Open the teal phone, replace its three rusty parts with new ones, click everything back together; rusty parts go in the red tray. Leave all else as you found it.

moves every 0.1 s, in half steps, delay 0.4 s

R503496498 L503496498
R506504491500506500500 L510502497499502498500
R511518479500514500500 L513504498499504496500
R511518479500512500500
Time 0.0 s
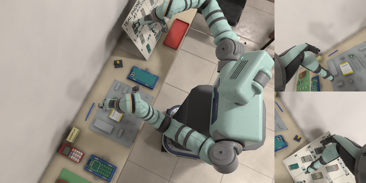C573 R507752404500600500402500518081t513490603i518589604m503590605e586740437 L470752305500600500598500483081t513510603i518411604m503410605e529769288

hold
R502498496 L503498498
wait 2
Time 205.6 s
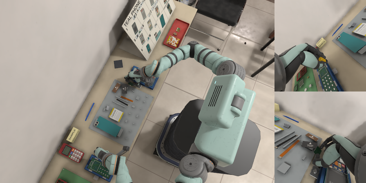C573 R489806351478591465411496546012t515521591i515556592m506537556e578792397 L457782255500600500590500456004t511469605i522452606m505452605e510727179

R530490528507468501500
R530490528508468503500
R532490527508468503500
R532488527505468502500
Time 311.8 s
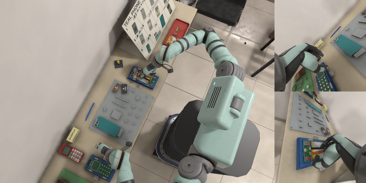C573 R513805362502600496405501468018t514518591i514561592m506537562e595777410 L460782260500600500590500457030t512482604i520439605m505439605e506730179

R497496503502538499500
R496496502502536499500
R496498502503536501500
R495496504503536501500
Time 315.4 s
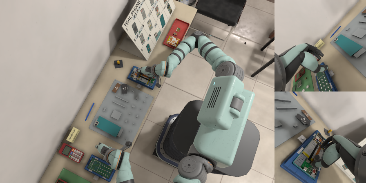C573 R509806363498600501410498544018t514518591i514561592m506537562e582780406 L459782260500600500590500457030t512482604i520439605m505439605e505730179

hold
R499498498t500501500i500499500
R480500496501500502500t500505498i501495498
R461504492t500501500i500498500
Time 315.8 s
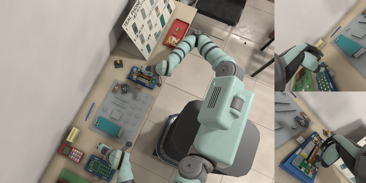C573 R509804364498600501410498544018t514518591i514561592m506537562e581778406 L460782260500600500590500457030t512482604i520439605m505439605e506730179

R454504490502500504500t500505498i501495498m500500499
R456504491t500499501i500501501m500500501
R475500494
R495498498
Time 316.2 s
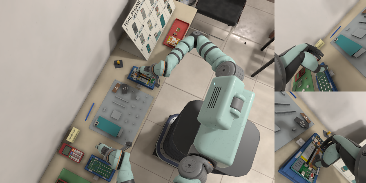C573 R506805363498600502410497544014t514521590i514558591m506537562e580779405 L460781260500600500590500457030t512482604i520439605m505439605e506730179

Rt500499500
hold
R502498499
R501502497499500503500
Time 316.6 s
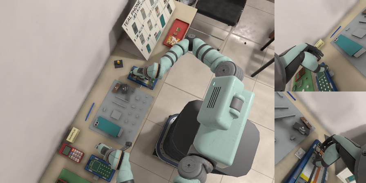C573 R498806361497600502410496544014t514521591i514558592m506537562e573780401 L459782260500600500590500457030t512482604i520439605m505439605e506730179

R500508496
R503508497
R504504498
R503502501
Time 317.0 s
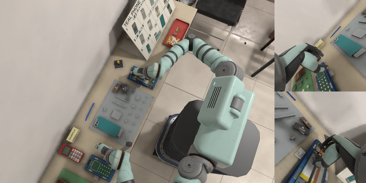C573 R498806361496600502410496544015t514520590i514558592m506537563e573780401 L460782260500600500590500457030t512482604i520439605m505439605e506730179

hold
hold
hold
Rt500505500i500495500
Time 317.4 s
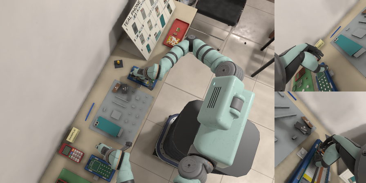C573 R498808361495600502410495544015t514520590i514558592m506537563e574782401 L460782260500600500590500457030t512482604i520439605m505439605e506730179

hold
Ri501495500
Ri501495500
Ri501495500
Rt500502500i500495500
Rt500503500i500495500
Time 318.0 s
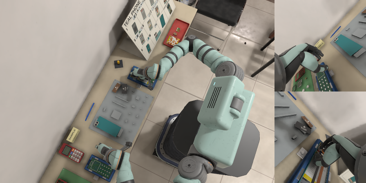C573 R498808361495600502410495544010t514523590i514555592m506537563e574782401 L460782260500600500590500457030t512482604i520439605m505439605e506730179

Ri500495500
Rt501503500i501495499
Rt501504500i501495499
Rt500504500
